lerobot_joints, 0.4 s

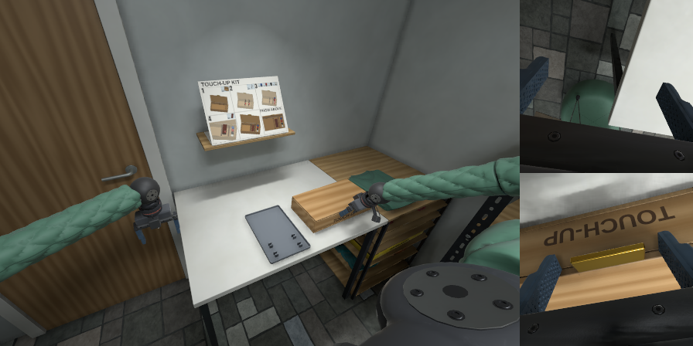R joints 54 101 -94 100 79 -20 17, 502 -850 82, 49 -8 -87, 16 99 0, 99. L joints 74 20 -87 90 75 -87 -121, 788 -65 162, 0 0 -100, -18 -98 0, 110. Torso joints 801. Base. Head -35 32. Camera 135 -59 781, 69 -48 -54, -57 -82 0
{"right_j1.pos": 54.0, "right_j2.pos": 101.5, "right_j3.pos": -94.0, "right_j4.pos": 100.2, "right_j5.pos": 79.3, "right_j6.pos": -20.5, "right_j7.pos": 17.0, "right_grip.pos": 90, "left_j1.pos": 74.3, "left_j2.pos": 20.3, "left_j3.pos": -87.4, "left_j4.pos": 89.8, "left_j5.pos": 74.9, "left_j6.pos": -86.6, "left_j7.pos": -120.7, "left_grip.pos": 100, "t1.pos": 801.0, "forward.pos": 0.0, "left.pos": 0.0, "turn_left.pos": 0.0, "pan.pos": -35.0, "tilt.pos": 32.1}

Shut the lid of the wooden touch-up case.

{"right_j1.pos": 54.0, "right_j2.pos": 103.8, "right_j3.pos": -92.9, "right_j4.pos": 102.4, "right_j5.pos": 80.0, "right_j6.pos": -21.5, "right_j7.pos": 16.2, "right_grip.pos": 100, "left_j1.pos": 74.3, "left_j2.pos": 20.4, "left_j3.pos": -87.4, "left_j4.pos": 89.9, "left_j5.pos": 74.9, "left_j6.pos": -86.6, "left_j7.pos": -120.7, "left_grip.pos": 100, "t1.pos": 801.1, "forward.pos": 0.0, "left.pos": 0.0, "turn_left.pos": 0.0, "pan.pos": -34.9, "tilt.pos": 32.1}
